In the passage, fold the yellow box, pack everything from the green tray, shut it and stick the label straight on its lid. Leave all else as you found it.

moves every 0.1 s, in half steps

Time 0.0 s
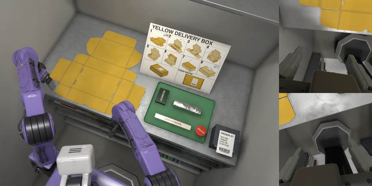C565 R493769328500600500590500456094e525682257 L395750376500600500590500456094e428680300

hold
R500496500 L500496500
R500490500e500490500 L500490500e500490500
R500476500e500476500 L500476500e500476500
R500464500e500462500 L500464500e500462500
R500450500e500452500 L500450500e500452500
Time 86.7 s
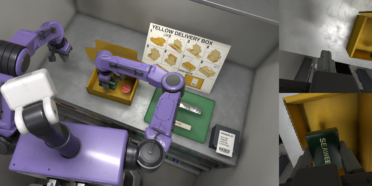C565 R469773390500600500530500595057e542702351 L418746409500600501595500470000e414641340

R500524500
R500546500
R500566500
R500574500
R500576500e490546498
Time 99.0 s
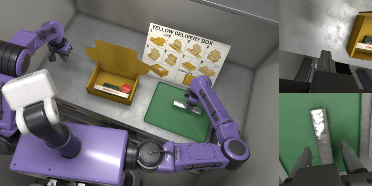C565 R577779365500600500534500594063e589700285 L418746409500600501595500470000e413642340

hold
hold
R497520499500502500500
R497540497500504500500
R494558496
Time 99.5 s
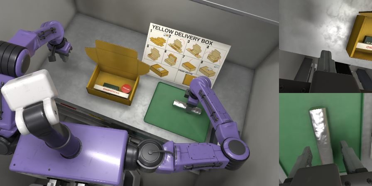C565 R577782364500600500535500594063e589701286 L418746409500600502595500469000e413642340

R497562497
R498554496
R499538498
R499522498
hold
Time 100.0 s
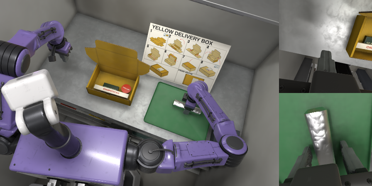C565 R577792364500600500536500593063e589702288 L418746409500600502595500470000e413642340

R500504500
R500502500500500500468
hold
hold
hold
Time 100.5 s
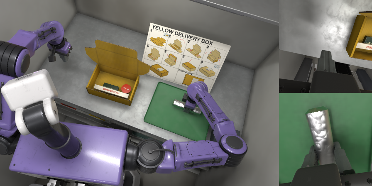C565 R577792364500600500536500593036e589702289 L418746409500600502595500470000e413642340

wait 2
R501456502
R496414502502500499500
R486380504504498498500
R468376506506498499500
R436400514508498498500
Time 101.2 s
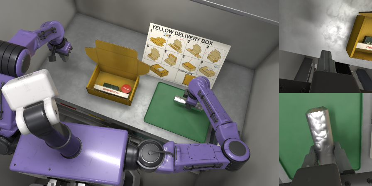C565 R575777365501600502536498593036e589700284 L418746409500600501595500470000e413642340

R406432521507498497500
R384464529509498496500
R371482531509498496500e495502560 Le502500499
R365490531510498498500
R362494530510496498500
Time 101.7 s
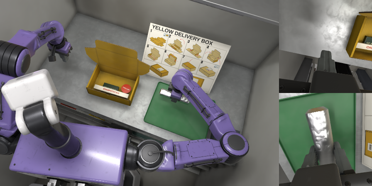C565 R556769369503600507535492594036e589699292 L418746409500600501595500470000e414642340

R362494530510496498500
R363496532510496498500
R365496536510498498500e464500604
R366496540510498498500e455504609
R370496547510498498500
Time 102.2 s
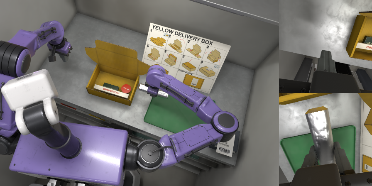C565 R527768377506599514532485593036e583699312 L418746409500600502595500470000e414642340

R371498555511498499500
R375500562511496499500
R376500566510496498500e416506605
R377500568512496497500
R377500568512498497500
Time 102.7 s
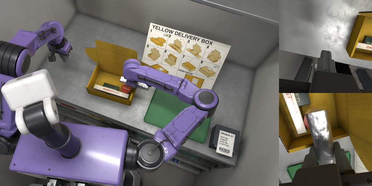C565 R502769389507598520530478593036e568700334 L418746409500600502595500470000e414642340

R375500568e392504585
R376502566e387508576
R383518556e390520562 Le498498501
R393532545e397524550
R425530528e426520532
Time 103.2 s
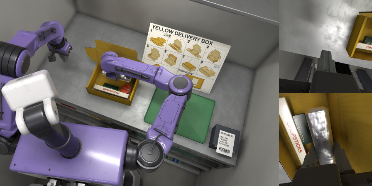C565 R479771401508597524530475592036e547702349 L418746409500600502595500470000e414642340

Re462516513
hold
hold
R500502500
hold
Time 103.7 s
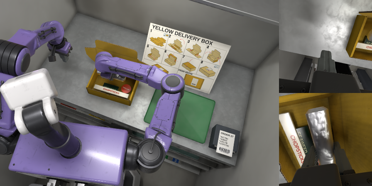C565 R474774403508597524530475592036e542704350 L418746409500600501595500470000e414641341

hold
R502530508502500499500
R506562517
R508588523e482548499
R507592525e482556495
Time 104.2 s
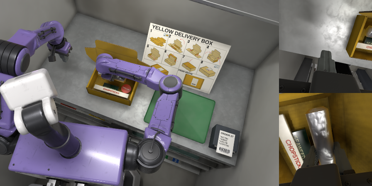C565 R474781405508597525529474592036e540708351 L418746409500600502595500470000e414641341

R507576519e485546496
R504554514501498502511
R503530505
hold
R503506501500500500500
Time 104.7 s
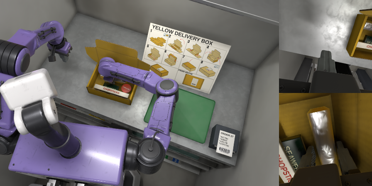C565 R475792408507597525529474592047e538714350 L418746409500600502595500470000e414641341

hold
hold
hold
hold
R497456488 L525464511
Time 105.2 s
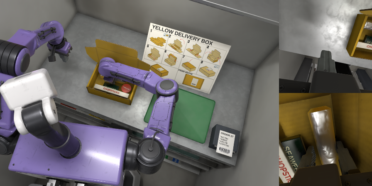C565 R475792408508597525529474592047e538714350 L418746409500600502595500470000e414641341

R494412477e521454503 L549428521e498488486
R498380468500504500500e533436500 L570396532e500488485
R507378464499510503500e536436497 L579386532e501492488
R522398466496522506500e540442491 L583386532e497498499
R532422470493536510500e542454487 L590394533e505506506
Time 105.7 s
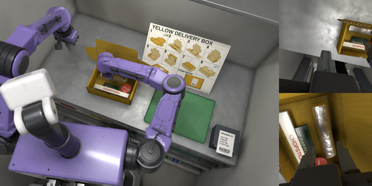C565 R475773402507597525534474591047e544704350 L430729414500600502595500469000e414640338

R546446475492544510500e544466482 L606416528e511516519
R553462476491548513500 L622440521e521528530
R558470478491550513500 L636466514498500501500e527542538
R561474479491550515460 L643486509e533552544
R563476480493550514460 L646496506e536564549
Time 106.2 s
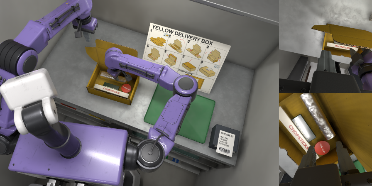C565 R485764398505598517562483576030e554698345 L453717418499600501595501469000e418645344

R561476480492550512470 L640500504499498498500e539572550
R561478479491550513500 L602502501e528558538
R561476480491550513500
R561476479491550515500
R559476480493550514500
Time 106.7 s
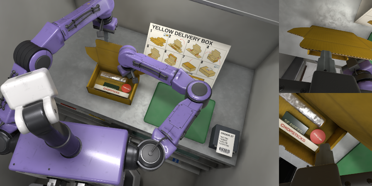C565 R498760394501599511586494551000e564695338 L472717419500600500595500470000e423655350

R559476480492550512500
R561478480492550512500
R561478480491548513500e544494451
R561478480491548515500e541498450
R560476481491548515500e540500448
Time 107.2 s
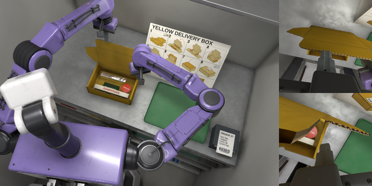C565 R510755390494600507598504520000e573692328 L472717419500600500595500470000e423655350

R560476481493550514500 L500498500
R560476481492550512500
R560478483492550512500
R560478483491550513500
R558478482492546512500
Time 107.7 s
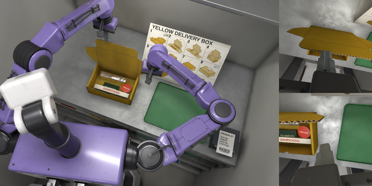C565 R522751386487599506598514485000e580691317 L472717419500600500595500470000e423655350

R542484487493534510500
R523490492
R510496498499508503500
hold
R500500500
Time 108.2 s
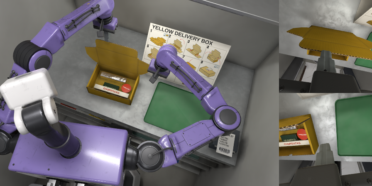C565 R527749385483598506594518471000e583691312 L472717419500600500595500470000e423655350

hold
hold
hold
R505502531 L502514508
R511504561e478502543 L504528514
R515506586e469506558 L504534514
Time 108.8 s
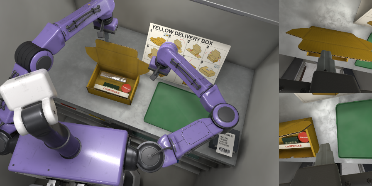C565 R528749388483598506594518470000e582691314 L472718419500600500595500470000e424657351

R515508590 L502528508
R511504567 L493518485e481482498
L487512458e470456483
L480514439
L477518431
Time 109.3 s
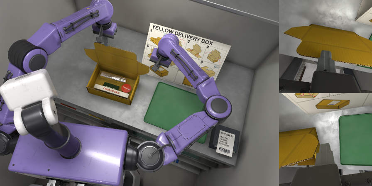C565 R530749400483598505594518471000e577691322 L471721416500600501596500471000e421653350

R500502504 L478524433
L480528437
L481534440
L481540445
L482552447
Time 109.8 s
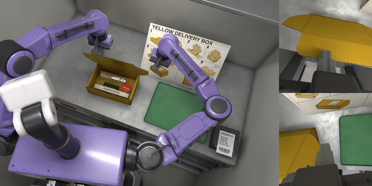C565 R530749399483598506594518471000e577691322 L467725402501600501596500470000e416643342

L482566447
L485586452
L487594462
L490586474
L494572483
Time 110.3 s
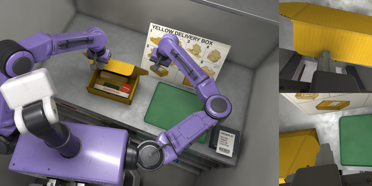C565 R530750400483598506594518471000e577692322 L464740394500600500596500470000e416642340

L497564493
L498560501
L502554508
L500542504
L490508474
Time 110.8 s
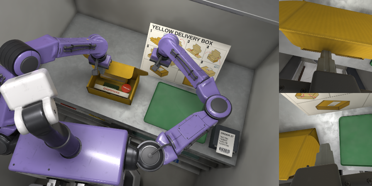C565 R530750400483598506594518471000e577691322 L464750394500600500595500470000e419645343

L474474444
L445458448499500498500
L420460480498500496500
L402478525497500493500
L393494560496500491500
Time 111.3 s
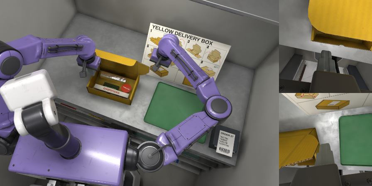C565 R530749400483598506594518471000e577691322 L452744389503600500595497470000e410638338

L392506581496500491500e408520544
L391510588496500491500e410530548
L392510590498500490500
L398510593498500490500
L429514603498500490500
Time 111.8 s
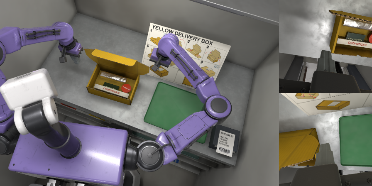C565 R530750400483598506594518471000e577692322 L431745407510599497595490470000e392643347

L466520617498500490500
L508524626498500490500
L533524624498500490500
L535518590
L523510551
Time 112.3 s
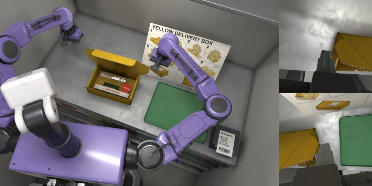C565 R530750400483598506594518470000e577692322 L432750429516599494594483471000e393660361

hold
hold
hold
hold
R489498505 L515498495
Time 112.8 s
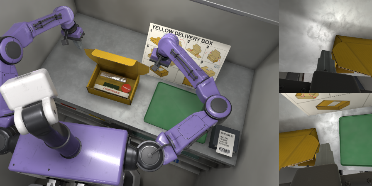C565 R530750400483598506594518471000e577692322 L433750431516599495594483470000e394663362

R477496506 L526496490
R473496508 L528494489
R478498504 L522496490
R484500494 L510498484
R485500483 L503500477
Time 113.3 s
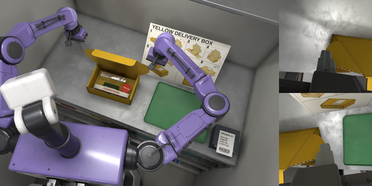C565 R526749401484598506594517471000e576691325 L437749428516599495594483471000e396661361

R481500469 L497500464
R476498458 L498500453
R465498452e510500484 L504498441
R451498452e507502490 L514498434
R439498458 L528498432
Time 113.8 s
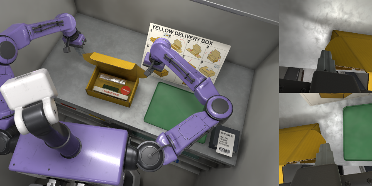C565 R521750393485599505594516470000e578691321 L437749419515599496594484470000e394655357

R428496467497498503500 L542498434497500497500
R429498480491498504500 L547498443491500500500
R431498490485498507500 L551500452484502503500
R444502502479496507500 L546504470478504506500
R460506509479496507500 L537508485478504506500
